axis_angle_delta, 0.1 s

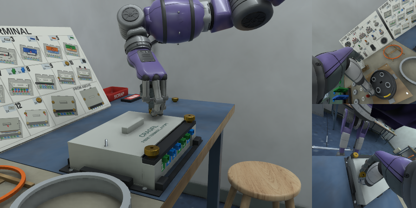R 423 -158 73, 0 0 -100, -75 67 0, 18, tips 16 29 125, 24 60 126, 6 63 126, -10 40 66. L 412 353 255, 0 0 -100, -100 0 0, 96, tips 15 12 123, 21 -106 124, 4 -106 125, -13 -107 122. Base. Camera 156 400 245, 41 -88 -25, -91 -42 -1

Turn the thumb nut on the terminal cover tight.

right position: 0.0 0.0 0.0; rotation: -0.02 0.01 -1.00 12.7; gripper: 0.1; thumb: 0.0 0.9 -0.2; index: -0.1 -0.3 -0.1; middle: 0.0 -0.4 -0.2; ring: 0.0 0.0 -0.1
left position: 0.0 0.0 0.0
base: 0.0 0.0 0.0
